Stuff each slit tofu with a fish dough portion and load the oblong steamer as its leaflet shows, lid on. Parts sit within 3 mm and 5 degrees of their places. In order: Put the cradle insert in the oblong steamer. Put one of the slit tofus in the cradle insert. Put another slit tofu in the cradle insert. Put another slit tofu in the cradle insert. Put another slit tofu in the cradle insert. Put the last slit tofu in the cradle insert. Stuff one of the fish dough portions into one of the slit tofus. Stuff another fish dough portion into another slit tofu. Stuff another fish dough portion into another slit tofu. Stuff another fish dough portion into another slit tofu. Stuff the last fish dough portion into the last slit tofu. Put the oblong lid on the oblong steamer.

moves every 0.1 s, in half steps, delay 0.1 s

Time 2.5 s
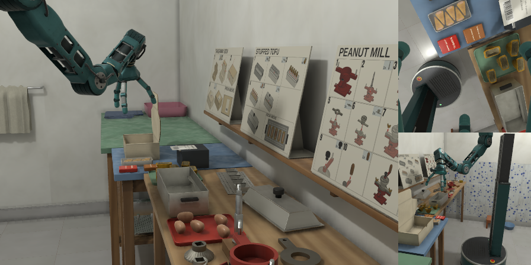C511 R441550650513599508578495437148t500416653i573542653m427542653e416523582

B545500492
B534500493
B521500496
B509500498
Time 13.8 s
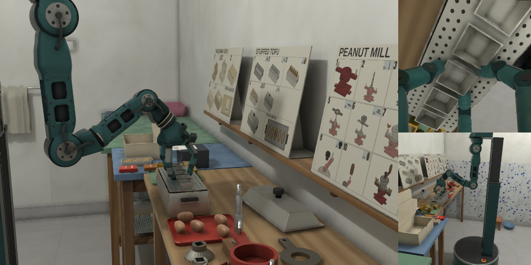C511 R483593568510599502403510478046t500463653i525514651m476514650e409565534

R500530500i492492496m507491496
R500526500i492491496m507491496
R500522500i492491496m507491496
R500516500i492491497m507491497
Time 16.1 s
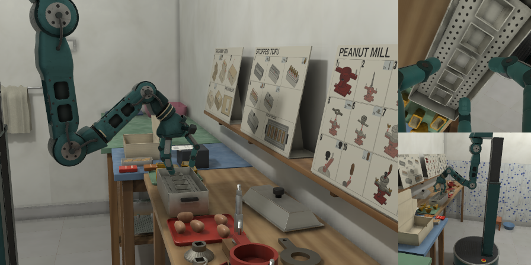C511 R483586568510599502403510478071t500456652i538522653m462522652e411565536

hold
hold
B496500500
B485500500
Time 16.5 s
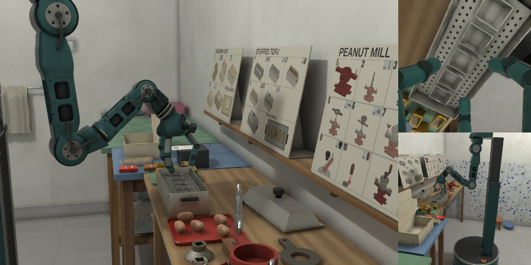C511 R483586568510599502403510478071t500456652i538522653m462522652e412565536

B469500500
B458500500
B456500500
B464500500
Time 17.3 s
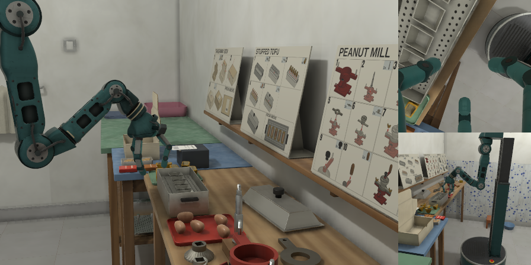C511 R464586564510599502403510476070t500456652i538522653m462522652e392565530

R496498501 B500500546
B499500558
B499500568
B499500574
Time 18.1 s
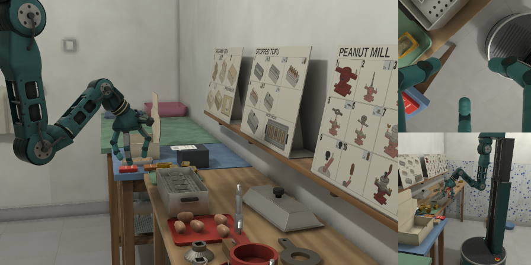C511 R443586594509599505417510445070t500456652i538522653m462522652e388565537

B499500563
B499500552
B499500540
R502500498 B499500525
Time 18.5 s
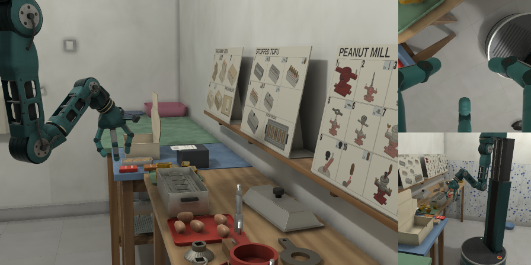C511 R428586606508599507429510430070t500456652i538522653m462522652e384565540

B500500511
R502500498
hold
hold
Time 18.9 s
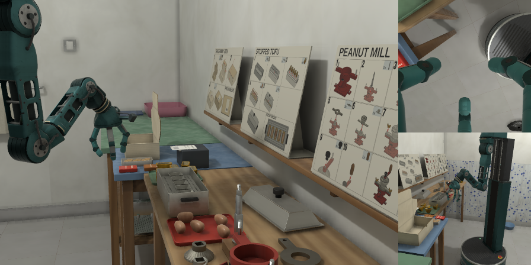C511 R426586606508599507430510429070t500456652i538522653m462522652e384565540

hold
hold
R507500503508516510500t500503500i498499500m502499500
R515502509517534519500t500508500i493496500m507496500
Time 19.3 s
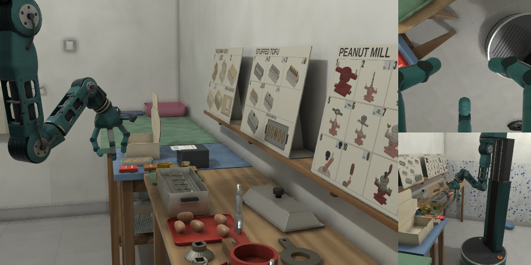C511 R427586606507599507430510429070t500457652i538522653m462522652e384565540

R522504512525550529500t500501500i498499500m502499500
R524504515530558534500t500502499i496498499m504498499
R526504513532564537500t500504500i497498500m503498500
R524504513532564537500t500505500i496498500m504498500
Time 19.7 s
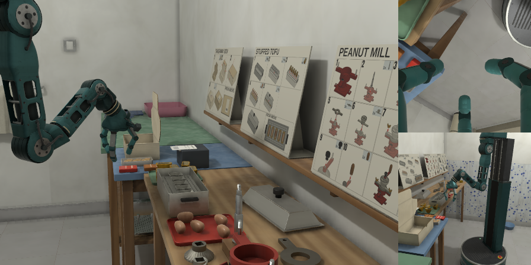C511 R431586610492596526408503461061t500461652i533519652m467519652e385565542

R522504514531564539500i496498500m504498500
R522506514533564539500m502499500
R522506512533564539500t500502500i497498500m503499500
R520506512531564539500t500501500i499500500m501500500
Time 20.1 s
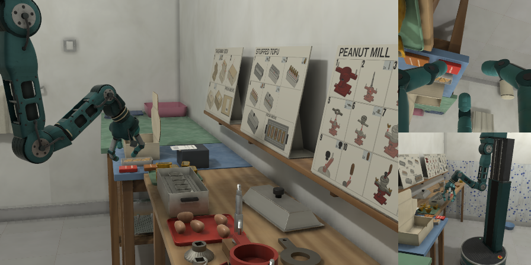C511 R435587613485583553402480503052t500465652i529517652m471517652e386565541

R520504514531564539500t500502500i498499500m503499500
R520506514531564541500i500500501m500500501
R520506514531564541500t500502500i497498500m502499500
R518506514531566542500t500500501i501500500m499500500
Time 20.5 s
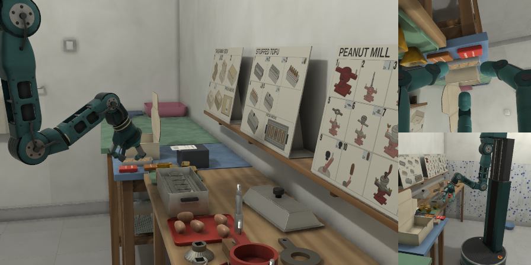C511 R440588617495563578425446539048t500468652i528516653m472516653e383565538

R517504516531566542500
R519504516531566542500t500499500
R519506518531564542500
R519506518531564542500
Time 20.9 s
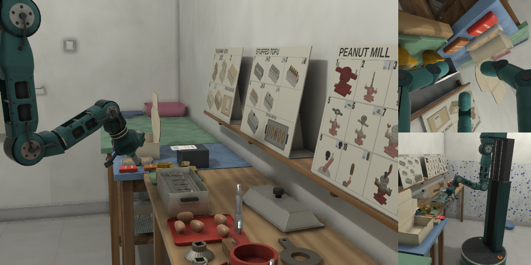C511 R444588620515548586462422550049t500467653i528516652m472516652e382565537

R519504518528566544500
R521502520528566544500
R523502521528566544500
R523504521528566546500
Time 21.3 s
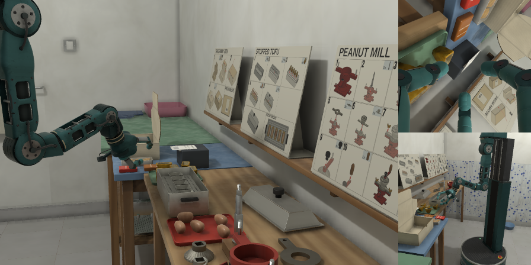C511 R449589624541539582509408538049t500467652i529517652m472516652e381565536

R523504521526566548500
R522502523524566545500
R522502523524566545500
R524502523524564547500
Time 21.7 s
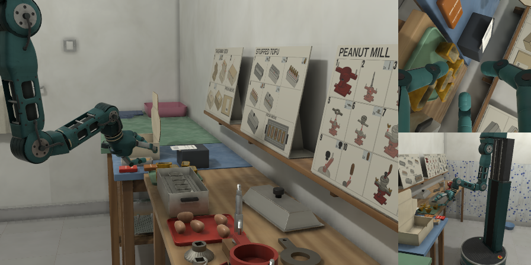C511 R454590628564542564550414507049t500467652i529517652m472516652e385565541

R524502523524564547500
R524502523519564548500
R524502523517564548500
R526500523515564548500
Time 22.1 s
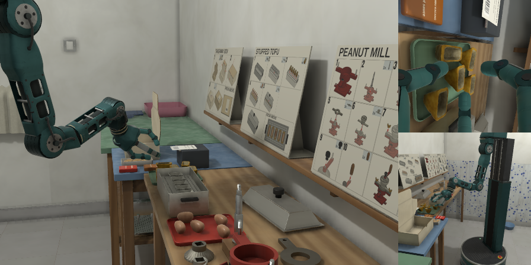C511 R459591632572557540569436467049t500467652i529517652m472516652e391564550

R526502521514562545500
R526500521512558545500
R525500519509550540500
R523500517506542534500
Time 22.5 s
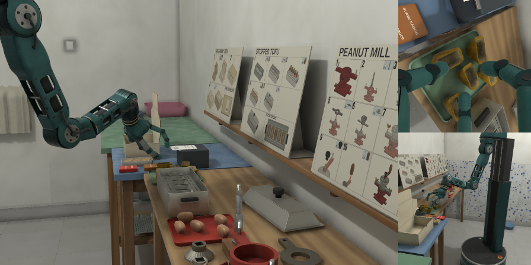C511 R464591636563576517564463432049t500467652i529517652m472516652e400559561

R521502516504530523500
R521502516501518515500
R514502511500508508500
hold
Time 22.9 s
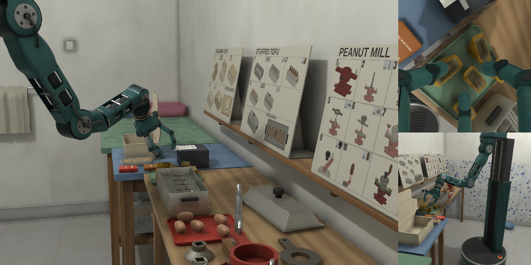C511 R469592639553585507554473420049t500467652i529517652m472516652e407554569

hold
R500498500500500498500
hold
hold
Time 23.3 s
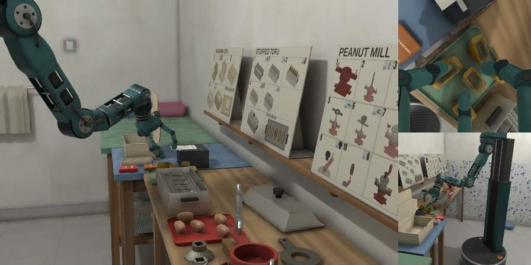C511 R469592639553585507554474420049t500467652i529517652m472516652e408554570

R497514507500498500500
R495530513
R498540512500498500500
R503540507500498500500
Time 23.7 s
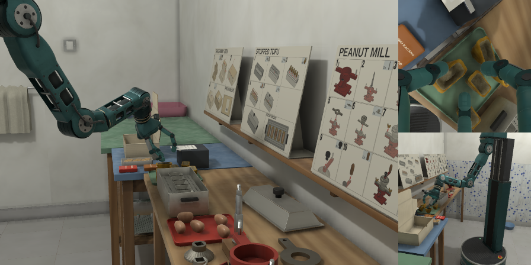C511 R468596641552585508555473420049t500467652i529517652m472516652e408554571

R504534503
R506526501
R504514499
hold
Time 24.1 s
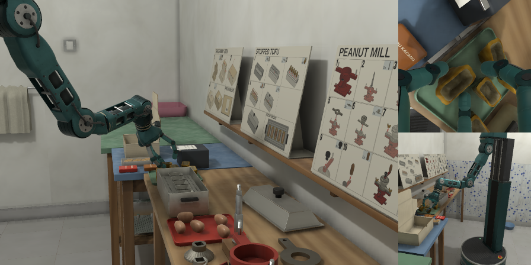C511 R469602641552585508555473421049t500467652i529517652m472516652e408554571

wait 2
Rt500506500i495497500m505497500
Rt500511500i490494500m510494500
Rt500502499i497498499m503498499
Rt500502499i496498499m504498499
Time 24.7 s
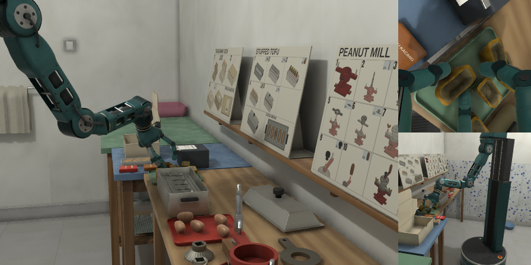C511 R469603641552585508555474421040t500472653i525514653m476514653e408554571

Rt500500501i497498500m501500500
Rt500503500i497498500m503498500
hold
Rt500503499i498499499m503498499
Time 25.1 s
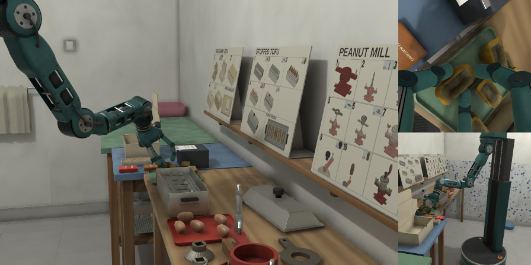C511 R469603641552585508555474421033t500474653i520512652m478513652e408554571

hold
R500496500
R500482500
R500464500
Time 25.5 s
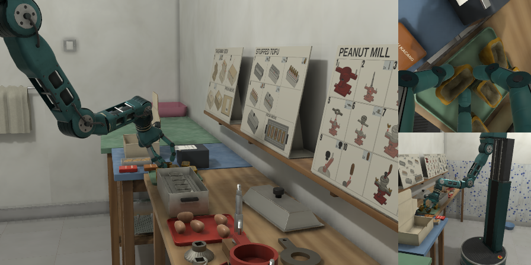C511 R469602641552585508555474421030t500475652i519511651m479512652e408554571

R500440500500498500500
R501418496
R506406481500498500500
R513410456
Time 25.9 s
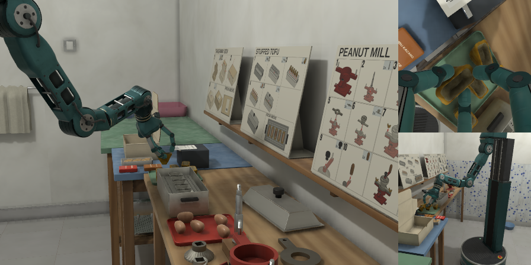C511 R469589641552585509556474422030t500475652i519511651m479512652e410553571

R522434429498498500500
R528468406498498500500
R532496394498498500500
R533510390500498500500
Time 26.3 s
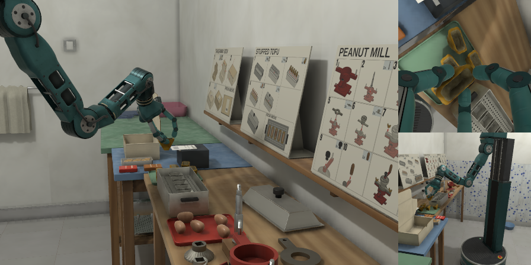C511 R473577628553584510557473422030t500475652i519511651m479512652e411554567

R530516394500496500500
R527518399
R525520411
R523522423
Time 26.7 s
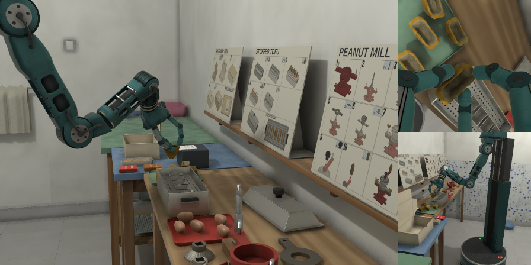C511 R479580606552584512559474424030t500475652i519511651m479512652e410558555

R517526442498498500500
R511530463
R505526483
R501516494
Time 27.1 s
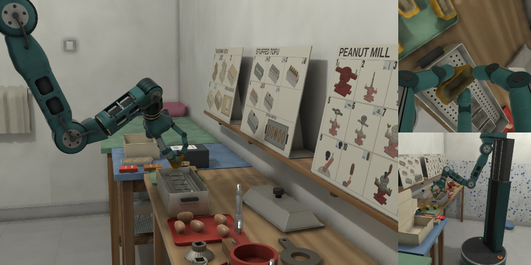C511 R483586593552584512560473425030t500475652i519511651m480512652e408560548

hold
hold
hold
R500502500498500500500
R500508500496500499500
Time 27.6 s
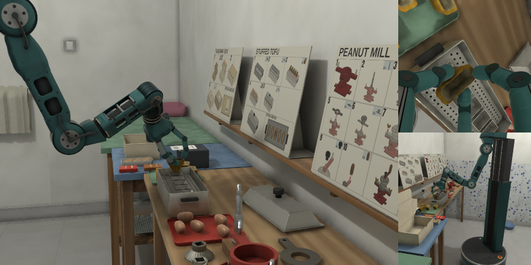C511 R483587593552584511560473425030t500475652i519511651m480512652e408560548

R500518500
R500524500
R498524500
R500520500
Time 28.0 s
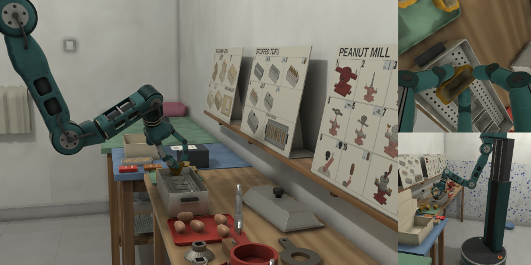C511 R483590593553584510560471425030t500475652i519511651m480512652e407561548

hold
R500504500
hold
hold
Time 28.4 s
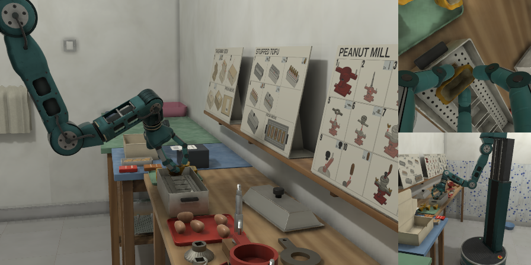C511 R483593593553584510560472425030t500475652i519511651m480512652e406561548

R500498500t500501500
Rm501500500
Rt500499500i501500500m499500500
R500498500i501501500m499501500
R500486500t500498500i502501500m498501500
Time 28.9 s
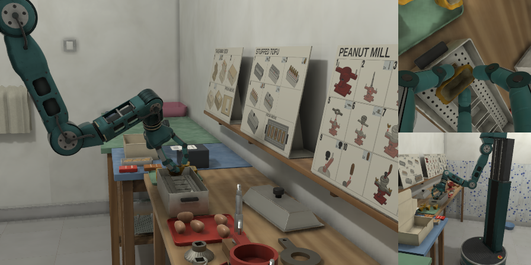C511 R483593593553584510560472425031t500475652i519511651m479512652e406561548

R500470500t500497500i503502500m497501500
R500458500t500494500i506504500m495503500
R500458500t500496500i506504501
R500472500t500497500i505503501
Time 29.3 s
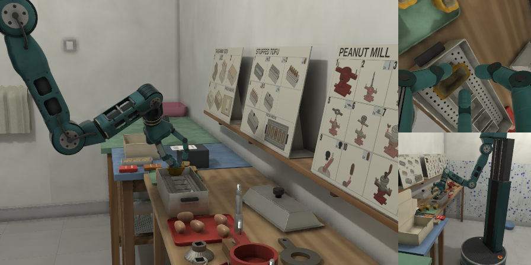C511 R483588593553584510560472425038t500471652i522513651m476514652e408560548

Rm498501500
hold
Ri501501500
R499498504t500497500i503502500m497502500
R486490518501502494500t500492500i508505500m493504500
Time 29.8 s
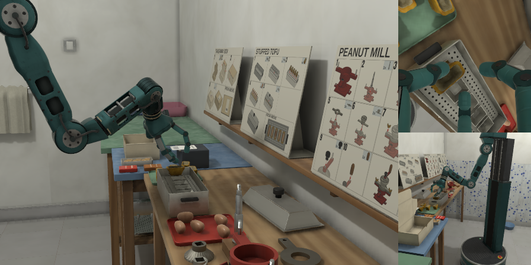C511 R483584593553584510560472425046t500468652i527515652m473516652e409560549

R473486536502504488500t500487500i512507500m488507500
R460494549505504483500t500487500i512507500m488507500
R457506555506504481500t500491500
R455518555506506479500
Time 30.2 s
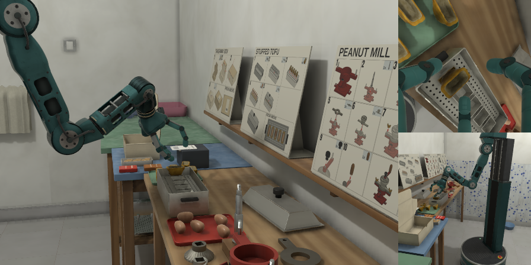C511 R478582599559580510556469423070t500456653i537522652m462522652e404561550

R459524555506506479500
R460526551506504481500
R462528550505504483500
R468528541505502487500
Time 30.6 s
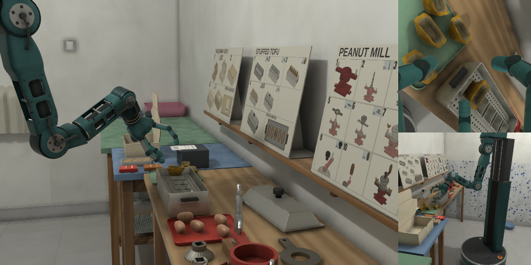C511 R470586610570571510548464420079t500452653i541524652m458524652e394564548

R476526532501502492500
R486516518501500496500
hold
hold
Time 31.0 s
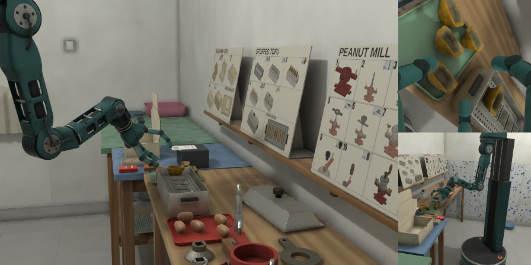C511 R465591617575566510544462419079t500452653i541524652m458524652e390564547

hold
R504514499
R508530500
R510540500
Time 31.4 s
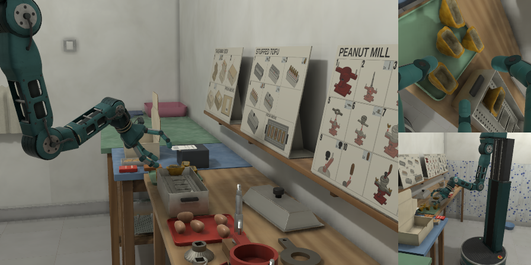C511 R466593617575566510544462419079t500452653i541524652m458524652e390564547

R510536502
R508530500
R506522499
R502514500
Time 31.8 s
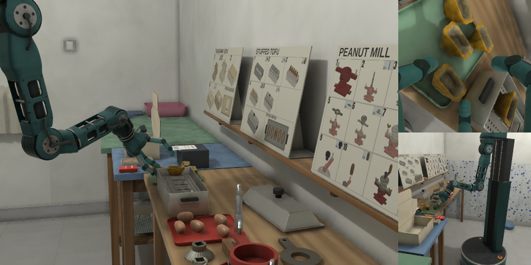C511 R468600617575566510544462419079t500452653i541524652m458524652e390564547

hold
R500500500
hold
Rt500503500i498499500m502499500
Rt500509500i496498500m507496500
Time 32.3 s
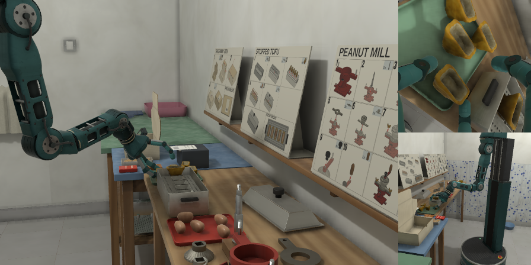C511 R468601617575566510544462419079t500452653i541524652m458524652e390564547

Rt500505500m504498500
Rt500505500i496498500m504498500
Rt500504500i496498500m504498500
Ri496498500
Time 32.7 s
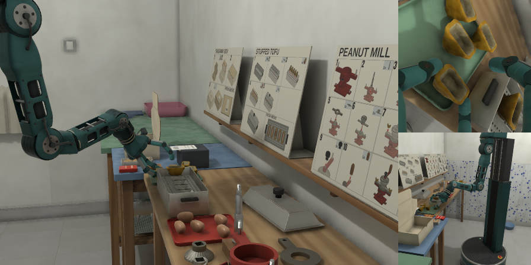C511 R468601617575566510544462419068t500459653i537522652m463521652e390564547

Rt500501500i499499500m501499500
Rt500502499i498499499m502499499
Rt500503499i497499499m504498499
R500496500i498499500
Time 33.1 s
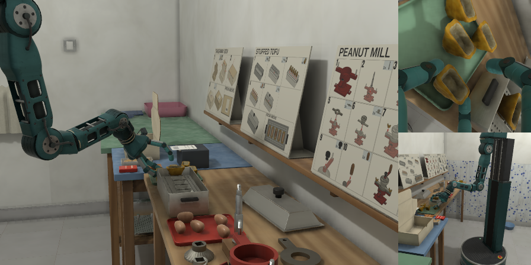C511 R468601617575566510544462419063t500461652i534520652m465520652e390564547

R500490502
R500474500
R500458500500504502500
R502448498500516500500
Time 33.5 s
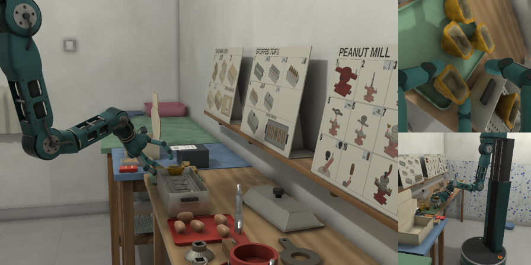C511 R468599617575566510544462419061t500461652i533519652m466520652e390564547

R502446498500528500500
R503446494500536500500
R507450487500538500500
R512456480500540500500
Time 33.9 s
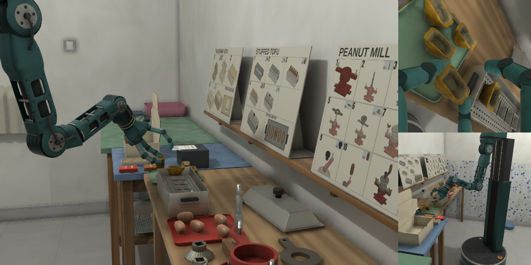C511 R468588616575566498531462412061t500462652i533519652m466520652e393563551

R513464472500540500500
R516472468500540500500
R517478467498538500500
R519486465498538500500
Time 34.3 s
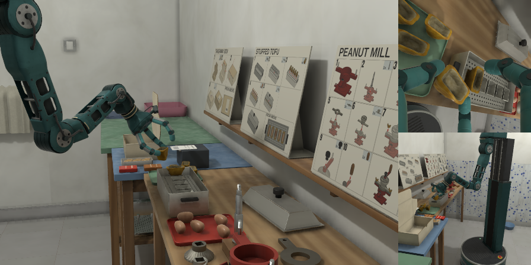C511 R471580609571566475502463407060t500462652i533519652m466520652e397561558

R519490465500538500500
R520494461500540500500
R520494461498540498500
R518496461498540500500
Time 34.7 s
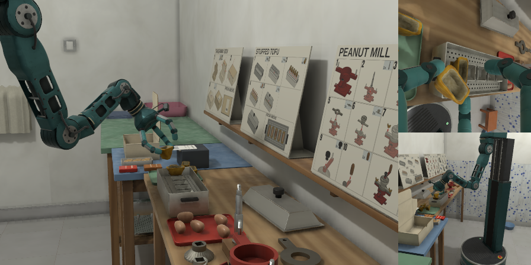C511 R475578601561566456477462410060t500462652i533519652m466520652e400559562

R519498463500538500500
R520498461500538500500
R520500459500538500500
R520500457500540500500
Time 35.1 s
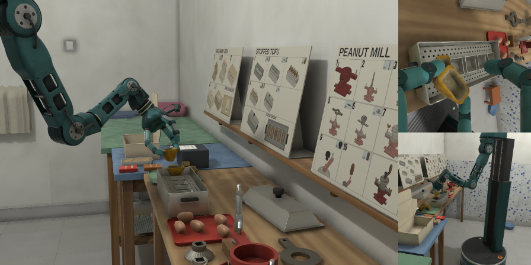C511 R478577593547566441453462420060t500462652i533519652m466520652e405557565

R522502457500540500500
R522506459498536500500
R520512459498534500500
R517520467500530498500
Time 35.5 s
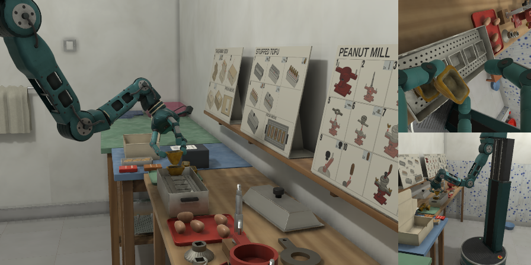C511 R481578585531566431435462434060t500462652i533519652m466519652e409555567

R513526476500526498500
R509528487500518500500
R503528496500512500500
R500520500
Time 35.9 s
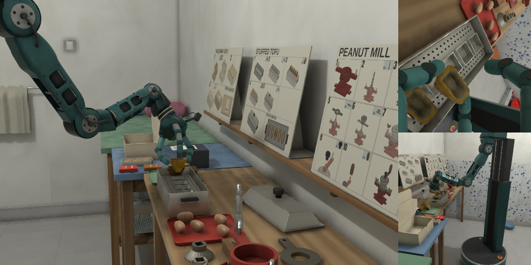C511 R484583579518565426424462448060t500462652i533519652m466519652e414553568

hold
hold
hold
R500504500500500502500
